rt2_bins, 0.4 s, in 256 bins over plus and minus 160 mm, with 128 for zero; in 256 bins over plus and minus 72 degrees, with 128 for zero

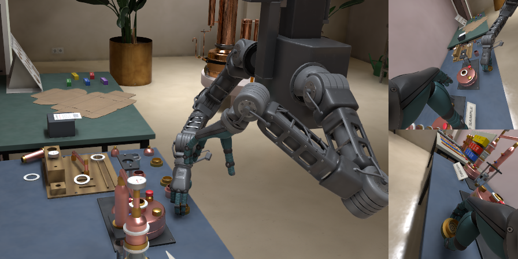R 339 -53 7, 0 -1 -100, 50 87 0, 47, tips 15 16 124, 24 78 125, 6 78 125, -10 40 62. L 390 300 332, 0 0 -100, -58 82 0, 96, tips 15 12 123, 21 -106 124, 4 -106 125, -13 -107 122. Base. Camera 839 1360 851, -33 -88 -35, -94 33 5

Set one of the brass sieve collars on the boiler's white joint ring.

0 128 128 130 128 128 128 169 128 128 128 128 127 128 128 127 128 128 128 125 128 128 128 128 128 128 0 128 128 128 128 128 128 128 128 128 128 128 128 128 128 128
